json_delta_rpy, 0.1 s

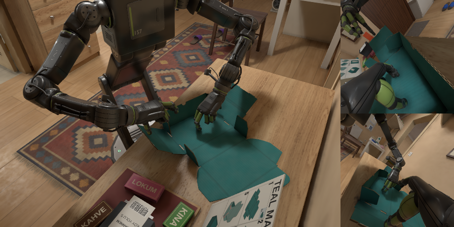R 449 -162 144, 3 46 -89, 4 89 46, 96, tips 15 -11 123, 23 105 124, 6 105 125, -10 40 66, -21 39 60. L 450 51 17, 9 0 -100, -4 100 0, 65, tips 15 -5 124, 23 -83 124, 7 -89 125, -10 -40 65, -21 -39 59. Base. Camera 1005 -491 752, -62 41 -67, 57 82 -3

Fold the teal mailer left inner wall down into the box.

{"right": {"position": {"x": 10.1, "y": 1.7, "z": 1.2}, "rotation": {"roll": -1.8, "pitch": 0.1, "yaw": 0.0}, "grip": 0.88, "thumb": {"thumb_x": 0.2, "thumb_y": 8.7, "thumb_z": 0.7}, "index": {"index_x": 0.0, "index_y": -6.1, "index_z": 0.4}, "middle": {"middle_x": -0.1, "middle_y": -6.4, "middle_z": 0.1}}, "left": {"grip": 0.71}}
